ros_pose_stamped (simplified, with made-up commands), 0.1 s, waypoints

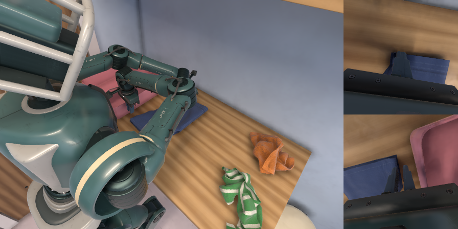R 327 180 830, 1 7 -100, 8 99 7, 12. L 648 51 782, 40 -3 -91, -8 -100 -1, 0. Base. Camera -5 -410 1475, 51 47 -72, 69 -72 2
right_pose: {position: {x: 0.3267, y: 0.1796, z: 0.8295}, orientation: {x: 0.040, y: 0.999, z: 0.036, w: 0.003}}
right_gripper: {position: 0.0122}
left_pose: {position: {x: 0.6476, y: 0.0511, z: 0.7823}, orientation: {x: 0.978, y: -0.042, z: 0.206, w: 0.005}}
left_gripper: {position: 0.0000}
base: {forward: 0.0000, left: 0.0000, turn_left: 0.000}

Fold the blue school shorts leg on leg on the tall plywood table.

right_pose: {position: {x: 0.3267, y: 0.1797, z: 0.8295}, orientation: {x: 0.040, y: 0.999, z: 0.031, w: 0.002}}
left_pose: {position: {x: 0.6478, y: 0.0517, z: 0.7813}, orientation: {x: 0.978, y: -0.042, z: 0.206, w: 0.005}}
left_gripper: {position: 0.0002}
base: {forward: 0.0000, left: -0.0004, turn_left: 0.000}
